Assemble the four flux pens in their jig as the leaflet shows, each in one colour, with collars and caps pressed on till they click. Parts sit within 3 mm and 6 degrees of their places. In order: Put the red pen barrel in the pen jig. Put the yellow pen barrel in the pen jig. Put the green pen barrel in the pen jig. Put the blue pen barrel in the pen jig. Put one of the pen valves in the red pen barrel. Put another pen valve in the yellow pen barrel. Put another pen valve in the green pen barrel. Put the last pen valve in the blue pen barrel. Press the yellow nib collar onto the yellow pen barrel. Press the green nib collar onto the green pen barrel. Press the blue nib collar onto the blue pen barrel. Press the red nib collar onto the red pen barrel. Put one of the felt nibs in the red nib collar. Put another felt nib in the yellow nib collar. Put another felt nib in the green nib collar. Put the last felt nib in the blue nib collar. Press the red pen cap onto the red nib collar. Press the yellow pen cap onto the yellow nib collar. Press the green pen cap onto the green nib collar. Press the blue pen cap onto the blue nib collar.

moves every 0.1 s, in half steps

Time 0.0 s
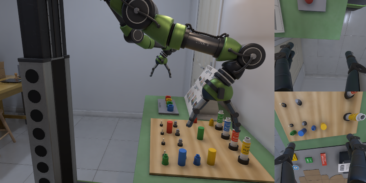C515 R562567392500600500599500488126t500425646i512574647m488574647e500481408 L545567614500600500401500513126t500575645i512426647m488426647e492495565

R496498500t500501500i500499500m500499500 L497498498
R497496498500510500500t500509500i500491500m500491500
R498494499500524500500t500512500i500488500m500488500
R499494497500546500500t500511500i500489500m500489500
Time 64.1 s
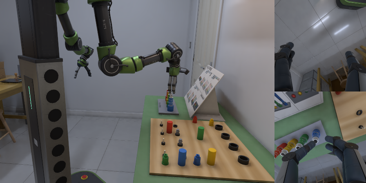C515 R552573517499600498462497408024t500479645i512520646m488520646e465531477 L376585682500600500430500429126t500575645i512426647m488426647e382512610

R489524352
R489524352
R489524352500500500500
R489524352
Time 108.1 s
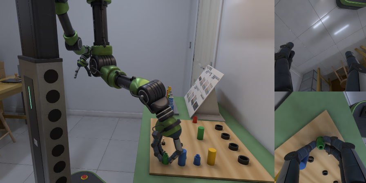C515 R526600395500600500418500557012t500484645i512515646m488512646e459532472 L376585682500600500430500429126t500575645i512426647m488426647e382512610

R505414531500490500500i500491496
R510406562500480500500i500490496
R517416593502470501500i500489496m500489496
R521440619502462501500t500514494i500488495m500488495
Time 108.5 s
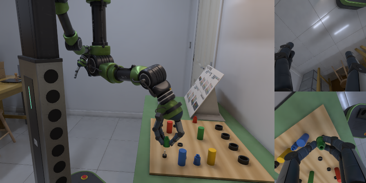C515 R528587404500600499413500549011t500485644i512515646m488512646e455532476 L376585682500600500430500429126t500575645i512426647m488426647e382512610

R523458634502458501500t500516493i500486494m500486494
R525470640502456501500t500517493
R526476642501454503500
R526480642501454503500
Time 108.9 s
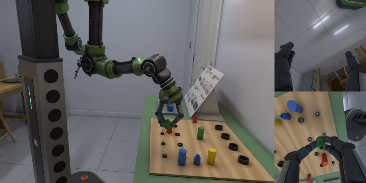C515 R532580426499600499404499527011t500485644i512515646m488511646e447531482 L376585682500600500430500429126t500575645i512426647m488426647e382512610

R526482642503454502500
R525482644503454502500
R527482643503452502500
R526482645502452501500
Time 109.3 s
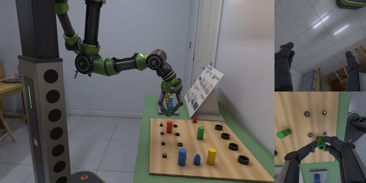C515 R536577449497600498400497501011t500485644i512515646m488511646e440530481 L376585682500600500430500429126t500575645i512426647m488426647e382512610

R526482645502454501500
R526482645503454502500
R527480643503454502500
R527480643503454502500
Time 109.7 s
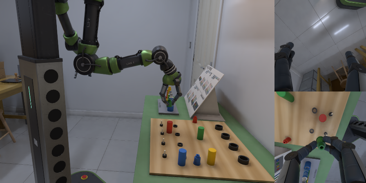C515 R540574473497600497403496475011t500485644i512515646m488511646e440530476 L376585682500600500430500429126t500575645i512426647m488426647e382512610

R527480643503454502500
R528480646503454502500
R528480646503452502500
R528480646503452502500
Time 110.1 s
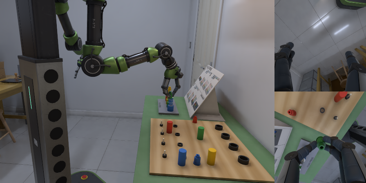C515 R545571496496600497413495451011t500485644i512515646m488511646e449531473 L376585682500600500429500429126t500575645i512426647m488426647e382512610

R528480646503452502500
R526482645502454501500
R526486645502454501500
R526494642502456501500
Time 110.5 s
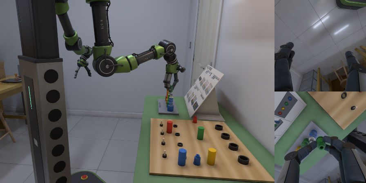C515 R549568520496600496429494430011t500485644i512515646m488511646e462532476 L376585682500600500430500429126t500575645i512426647m488426647e382512610

R523504634503458502500
R520516609503464502500
R513526573502476501500
R507526539502486501500
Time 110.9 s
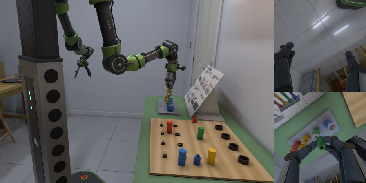C515 R552570539496600495445494417011t500485644i512515646m488511646e472530483 L376585682500600500429500429126t500575645i512426647m488426647e382512610

hold
Rt500511496i500489496m500490496
R500502500503500499500t500510496
hold
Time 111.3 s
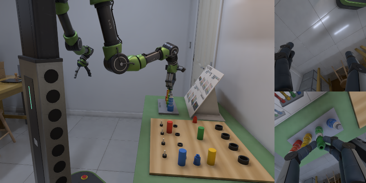C515 R553572541496600496447494415011t500485644i512515646m488511646e473530484 L376585682500600500430500429126t500575645i512426647m488426647e382512610

hold
R499504497
R499510497502500501500
R499518497
